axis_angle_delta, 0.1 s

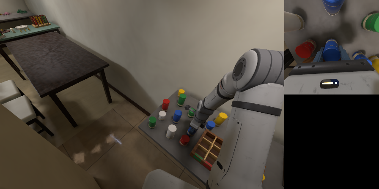R 496 55 59, 0 0 -100, 95 -31 0, 48. Base. Camera -2 185 773, 64 30 -71, 42 -91 0

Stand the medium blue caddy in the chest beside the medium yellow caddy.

position: -0.1 -0.2 2.6; rotation: 0.00 -1.00 -0.01 0.1; gripper: 4.0
base: 0.0 0.0 0.0
